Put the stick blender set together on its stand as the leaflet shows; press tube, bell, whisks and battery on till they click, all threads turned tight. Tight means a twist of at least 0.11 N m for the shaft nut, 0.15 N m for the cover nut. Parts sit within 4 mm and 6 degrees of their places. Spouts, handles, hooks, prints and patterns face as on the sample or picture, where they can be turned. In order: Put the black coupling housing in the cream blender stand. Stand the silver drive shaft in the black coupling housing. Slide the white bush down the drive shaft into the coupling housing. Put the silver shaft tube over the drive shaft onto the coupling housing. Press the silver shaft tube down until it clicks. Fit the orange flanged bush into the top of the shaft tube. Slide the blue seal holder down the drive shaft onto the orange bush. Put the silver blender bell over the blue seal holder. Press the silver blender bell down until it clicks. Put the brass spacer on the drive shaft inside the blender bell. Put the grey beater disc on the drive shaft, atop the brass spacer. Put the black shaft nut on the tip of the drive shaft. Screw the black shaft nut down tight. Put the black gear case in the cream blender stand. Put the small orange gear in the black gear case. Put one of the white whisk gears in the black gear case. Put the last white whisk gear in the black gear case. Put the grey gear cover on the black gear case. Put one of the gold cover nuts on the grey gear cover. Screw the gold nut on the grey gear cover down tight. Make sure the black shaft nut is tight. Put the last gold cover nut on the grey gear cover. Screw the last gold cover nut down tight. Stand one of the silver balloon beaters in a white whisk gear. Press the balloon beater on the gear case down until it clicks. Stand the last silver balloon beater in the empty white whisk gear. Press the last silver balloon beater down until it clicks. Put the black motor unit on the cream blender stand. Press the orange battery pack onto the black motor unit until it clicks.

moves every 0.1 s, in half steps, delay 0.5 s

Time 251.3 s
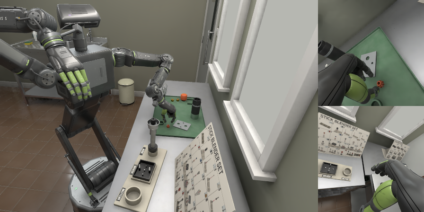C531 R432570392499600500577501436096t515488623i521606624m504606625r487607622l472604602e336524411 L518667488499600500400499501014t515473624i515432626m506457574r490460566l478461559e513595560

L499510501
L497520503499500499500
L496522501
L499518501
L499516501
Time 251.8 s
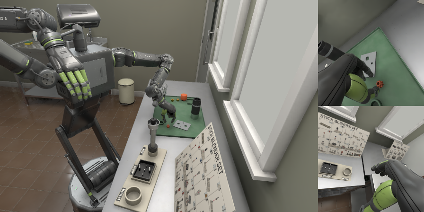C531 R432570392499600500577501436096t515488623i521606624m504606625r487607622l472604602e336524411 L518667488499600500400499501014t515473624i515432626m506457574r490460566l478461559e513596559

L499514501
hold
hold
L497498500t500496501i501506500
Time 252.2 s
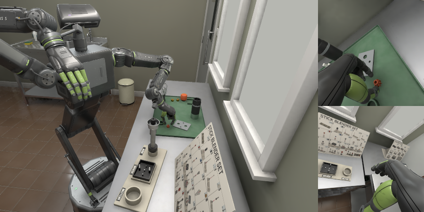C531 R432570392499600500577501436096t515488623i521606624m504606625r487607622l472604602e336524411 L518672488499600499400499501014t515473624i515432626m506457574r490460566l478461559e513598559

hold
L499498501t500495500i501506500
Lt500494500i500506500
Lt500494500i500506500
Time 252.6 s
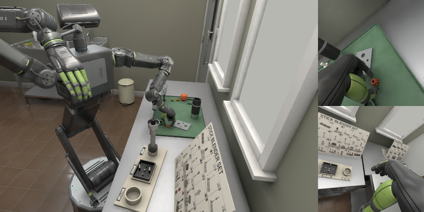C531 R432570392499600500577501436096t515488623i521606624m504606625r487607622l472604602e336524411 L518674488499600499400499501014t515473624i515432626m506457574r490460566l478461559e513599559

Li501506500
Lt500497499i501504499m500500499
Lt500493497i501508497m500500497r500500497l501499498
hold
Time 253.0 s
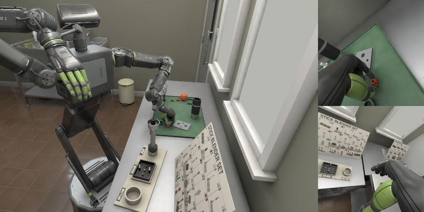C531 R432570392499600500577501436096t515488623i521606624m504606625r487607622l472604602e336524411 L518674488499600499400499501005t515468625i516439626m506457575r490460566l478461559e513599558

Lt501490497i501509497m500500497r500500497l501500497
Lm500500497r500500497l500500498
Lt501491498m500500497r500500497l500500498
Lm500500497r500500497l500500498
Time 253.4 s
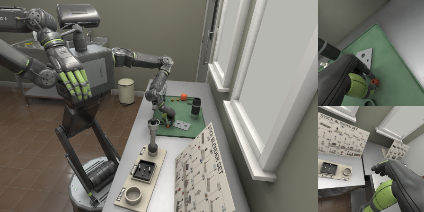C531 R432570392499600500577501436096t515488623i521606624m504606625r487607622l472604602e336524411 L518674488499600499400499501002t515467625i516442626m506457573r490460566l479461559e513599559

L499496501
L499480501m500500497r500499498l500499498
L497458500
L496436496500506500500e503468508
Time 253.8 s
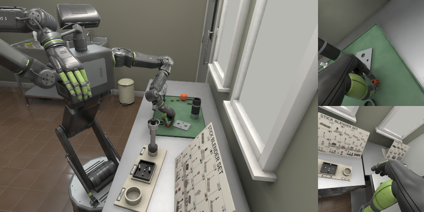C531 R432570392499600500577501436096t515488623i521606624m504606625r487607622l472604602e336524411 L518674488499600499400499501001t515466624i516442626m506456570r490460562l479460556e513599559

L491420489500514500500m500499498r499499498l500499499e503460508
L477412477500516500500e506464497
L459414468500514500500e510472476
L443422458500512500500e514474449
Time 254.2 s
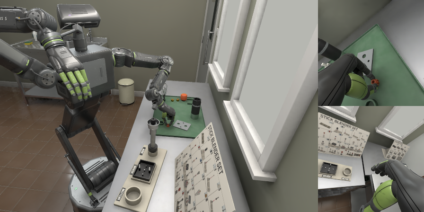C531 R432570392499600500577501436096t515488623i521606624m504606625r487607622l472604602e336524411 L518669488499600499400499501002t515466625i516442626m507456566r490459559l479460554e513597559

L432432452e518474428
L426440447
L426446441e511472387
L428452437500496500500e497444376
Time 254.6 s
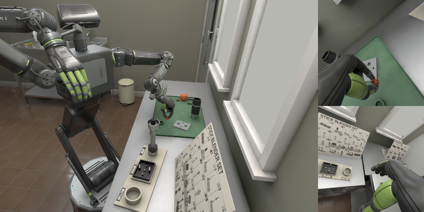C531 R432570392499600500577501436096t515488623i521606624m504606625r487607622l472604602e336524411 L513652484499600499401499512002t515466625i516442626m507455565r490458557l478459553e515590558

L429454432500492500500e485418376
L433456428500490500500e468410378
L442456422500490500500e454410390
L452458415499492501500e442410403
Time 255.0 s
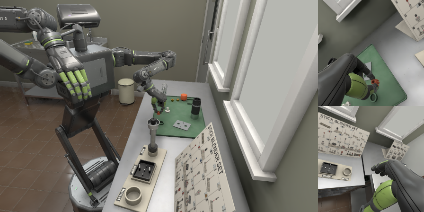C531 R432570392499600500577501436096t515488623i521606624m504606625r487607622l472604602e336524411 L498638472499600499401500515002t515466625i516442626m507455565r490458557l478459553e517584538

L462462411499492501500e439432414
L473466405499494501500e445462425
L484472402
L498482400
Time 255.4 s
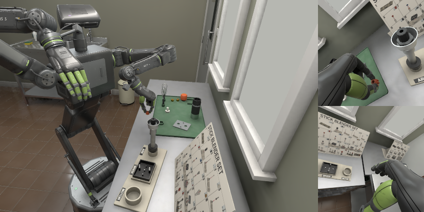C531 R432569392499600500577501436096t515488623i521606624m504606625r487607622l472604602e336524411 L484629456500600500400500508002t515466625i516442626m507455565r490458557l478459553e511565512

L510496402499504499500
L518516405499510499500e472542446
L524536411499516499500e486572455
L525560424497524500500e498594467
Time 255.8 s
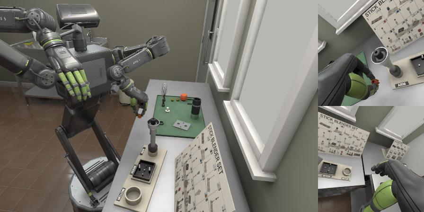C531 R432570391499600500577501436096t515488623i521606624m504606625r487607622l472604602e336524411 L478622435499600500400499504002t515466625i516442626m507455565r490458557l478459553e498556495

L522574441497530500500e506600483
L520580458499534499500e510602496
Re500500497 L514578472499536499500e511592506
L511572483499538499500e513574513
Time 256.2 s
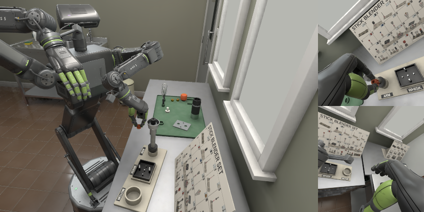C531 R432570391499600500577501436096t515488623i521606624m504606625r487607622l472604602e336524411 L480626413499600500401499510002t515466625i516442626m507455565r490458557l478459553e492565483

L508564489497538500500
L506558494497538500500
L504552496499536499500
L503550497499536499500
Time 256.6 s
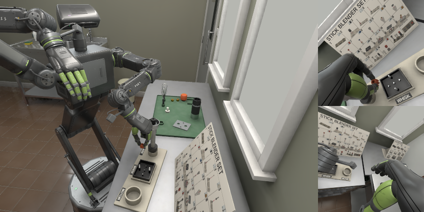C531 R432569392499600500577501436096t515488623i521606624m504606625r487607622l472604602e336524411 L484642402499600500406499533002t515466625i516442626m507455565r490458557l478459553e493585481

L503546497497536500500
L503540500499532501500
L503532500500526500500
L501518501500514500500
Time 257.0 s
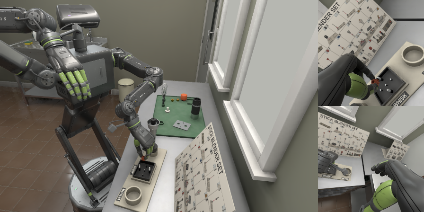C531 R432569392499600500577501436096t515488623i521606624m504606625r487607622l472604602e336524411 L485655399498600499419499558002t515466625i516442626m507455565r490458557l478459553e496594484

hold
hold
hold
hold
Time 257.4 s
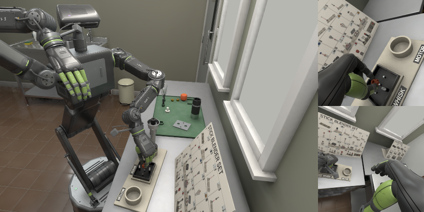C531 R432570392499600500577501436096t515488623i521606624m504606625r487607622l472604602e336524411 L485664398498600499435499576002t515466625i516442626m507455565r490458557l478459553e498599488

hold
hold
L501498504t502491498i501508498r500499500
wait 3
L499502504496502501500
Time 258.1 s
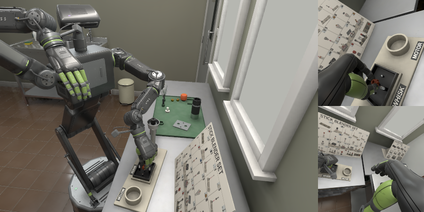C531 R432570392499600500577501436096t515488623i521606624m504606625r487607622l472604602e336524411 L485665398498600499436499577002t515466625i516442626m507455565r490458557l478459553e498599488

L500508506493502504500
L500510506494500503500
L500508503
L499510501
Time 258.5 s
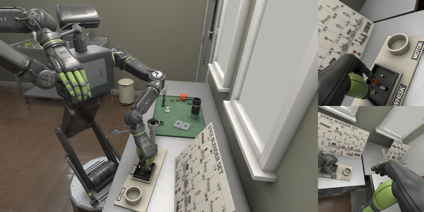C531 R432570392499600500577501436096t515488623i521606624m504606625r487607622l472604602e336524411 L486665398498600499436499577002t516465625i516442626m507455565r490458558l478459553e499599489

L499510501e496500496
L499510501
L500508503
Lt500492497i502510497
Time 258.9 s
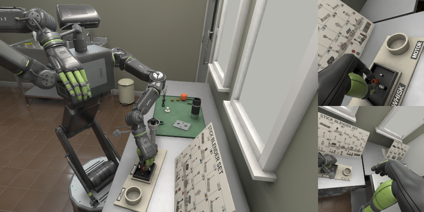C531 R432570392499600500577501436096t515488623i521606624m504606625r487607622l472604602e336524411 L486668399496600496437501577002t516465625i516442626m507455565r490458558l478459553e499601490

hold
hold
hold
Lt500494499i501507498
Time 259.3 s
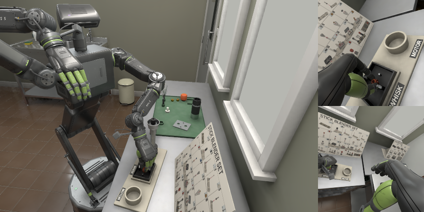C531 R432570391499600500577501436096t515488623i521606624m504606625r487607622l472604602e336524411 L485670398496600496437501577002t516465625i516442626m507455565r490458558l478459553e499602490

Lt500498499i500502499
Lt500501500i500499500
Lt500503500i499497500
Lt500505500i499495500
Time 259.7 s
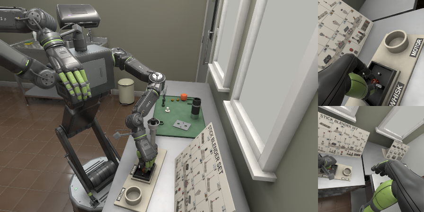C531 R432570392499600500577501436096t515488623i521606624m504606625r487607622l472604602e336524411 L486670398496600496437501577002t516465624i516442626m507455565r490458558l478459553e499602490

Lt500506500i499493499m500500502r500502503l500500502
Lt500503500i500495499m500503505r500502504l501503503
Li500498500m500502505r500501503l501502504
Lm500500503r500500502l500500503
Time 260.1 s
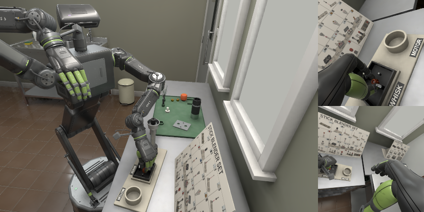C531 R432570392499600500577501436096t515488623i521606624m504606625r487607622l472604602e336524411 L485670398496600496437501577004t516467625i516440626m507455565r490458558l478459553e499602490

Lt499499500m500500502r500500502l500500503
L500494503i500501500m500500502r500500502
L500474503m500500502r500500502l501501502
L500450503m500500502r500500502
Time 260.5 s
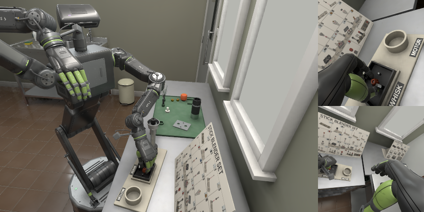C531 R432570392499600500577501436096t515488623i521606624m504606625r487607622l472604602e336524411 L485670398496600496437501577011t516472625i515434625m507458569r490459561l479461556e499602490

L504426504m500500502r500500502
L511408506t500504500i499496500m499500502r500500502e516448507
L520398511e518442513
L528396517t500504500m500499501e520442520
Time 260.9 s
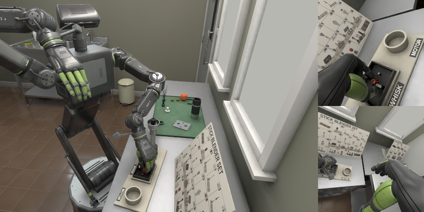C531 R432570391499600500577501436096t515488623i521606624m504606625r487607622l472604602e336524411 L486668398496600496437501577010t515471625i515435626m507457571r490459563l478461559e499601490

L538402527e524444530
L545408537
L555416546501500499500
L561426552
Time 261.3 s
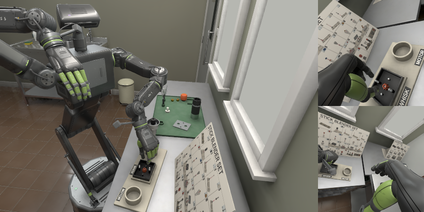C531 R432570392499600500577501436096t515488623i521606624m504606625r487607622l472604602e336524411 L488650399496600496437501577014t515473625i515432626m506457573r490460566l479461559e503591492

L568438559
L571448565501500501500
L572458572e521482569
L572466575e519484575
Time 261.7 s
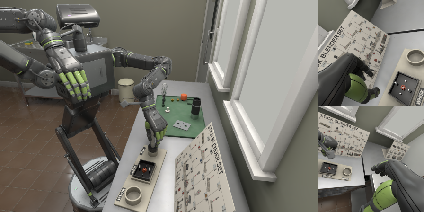C531 R432570392499600500577501436096t515488623i521606624m504606625r487607622l472604602e336524411 L498630406497600496437501577017t515475625i515431626m507456574r490459566l479461559e509580501

L571474579
L570480580
L570488583501500499500
L567492583
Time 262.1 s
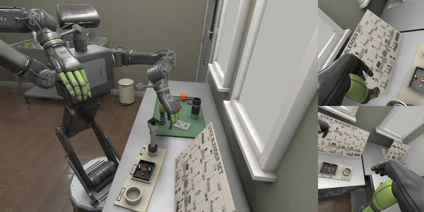C531 R432570392499600500577501436096t515488623i521606624m504606625r487607622l472604602e336524411 L514619420497600497437501577017t515475625i515431626m507456574r490459566l479461559e514575517

L563496585e499504575
L561500589e495504579
L558504592
L555508592
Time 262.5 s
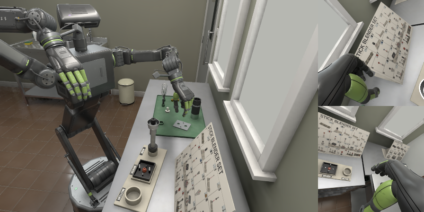C531 R432570392499600500577501436096t515488623i521606624m504606625r487607622l472604602e336524411 L530615437498600497437501577017t515475625i515431626m507456574r490459566l479461559e517575534

L554512593503500500500
L550514595
L546516593
L544518595
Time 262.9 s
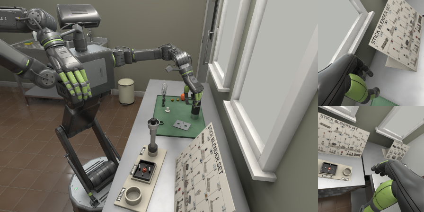C531 R432569392499600500577501436096t515488623i521606624m504606625r487607622l472604602e336524411 L544615456498600497437501578017t515475625i515431626m507456574r490459566l479461559e516577551

L541522595
L537524596e472506554
L536528597501500499500e472504551
L531528596e472506545
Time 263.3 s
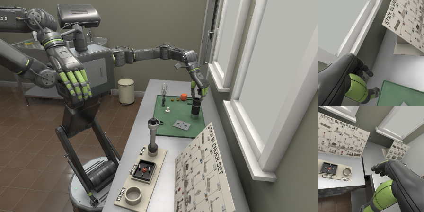C531 R432570392499600500577501436096t515488623i521606624m504606625r487607622l472604602e336524411 L555618476498600498437500578017t515475625i515431626m507456574r490459566l479461559e512581566

L529534596
L529536596
L526540593
L523542593
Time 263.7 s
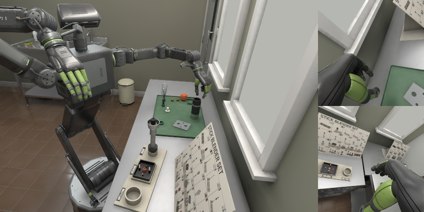C531 R432569392499600500577501436096t515488623i521606624m504606625r487607622l472604602e336524411 L564624497498600498437501578017t515475625i515431626m507456574r490459566l479461559e506583578

L520546593501500499500
L519552589
L516560583
L516566575
